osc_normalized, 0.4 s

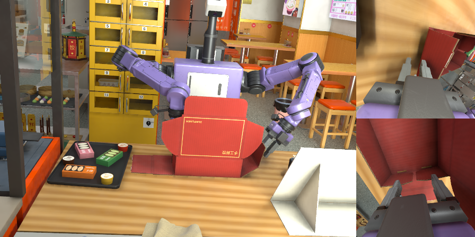R 534 -155 87, 0 1 -100, 100 4 0, 77. L 517 202 78, 2 -54 -84, 4 -84 54, 24. Base. Camera 1853 -228 650, -95 6 -32, 3 100 8

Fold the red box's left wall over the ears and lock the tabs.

[0.000, 0.000, 0.000, 0.000, 0.000, 0.000, -0.66, 0.012, -0.264, 0.059, 0.184, 0.008, -0.001, 0.48, 0.000, 0.000, 0.000]
